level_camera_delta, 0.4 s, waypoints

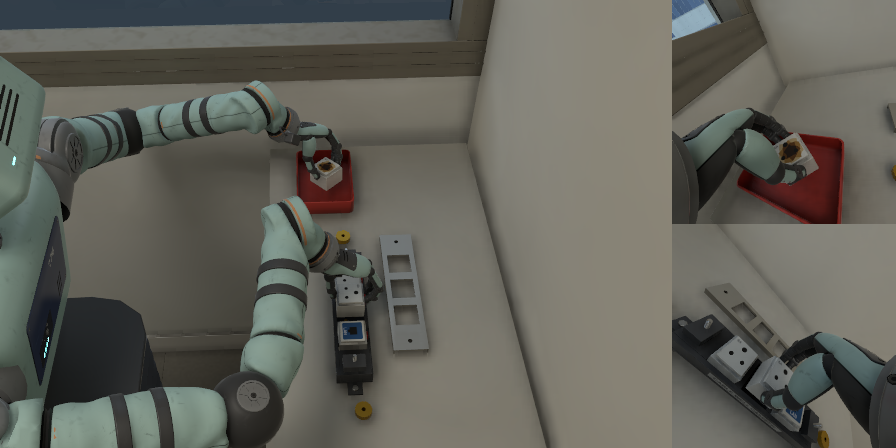R 32 943 701, 0 100 -2, 100 0 3, 40, tips 13 10 104, 18 63 105, 3 64 105. L -13 940 1000, 27 93 -25, -68 0 -74, 40, tips 13 -13 104, 19 -65 105, 3 -66 105. Base. Camera 1011, 0 74 67, 100 -1 0

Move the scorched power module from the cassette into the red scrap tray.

R500510500500500500484t501518497i499489498m501493499 L500510499500500500486t501484497i499510498m501506499 B500500500
